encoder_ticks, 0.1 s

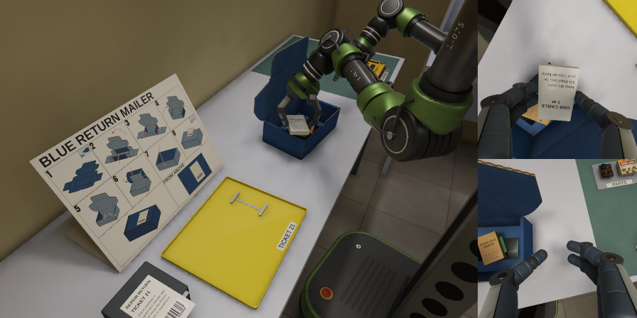R joints 14 -15 117 42 -92 68, 443 -228 155, 42 -3 -91, 7 -100 6, 30, tips 0 -24 145, 12 23 146, -12 23 146. L joints -37 -3 102 -42 -93 -105, 418 67 118, -2 6 -100, 72 69 3, 50, tips 0 33 145, 12 -34 146, -12 -35 146. Torso joints 707. Base. Camera 35 778 667, 49 -57 -66, -75 -66 1
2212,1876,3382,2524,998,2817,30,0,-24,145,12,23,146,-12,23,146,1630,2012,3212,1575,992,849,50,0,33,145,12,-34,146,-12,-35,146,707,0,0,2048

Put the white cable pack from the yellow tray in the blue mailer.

2212,1876,3383,2525,998,2816,30,0,-24,145,12,23,146,-12,23,146,1571,2088,3106,1619,1122,774,35,0,25,144,12,-27,145,-12,-28,145,707,0,0,2048
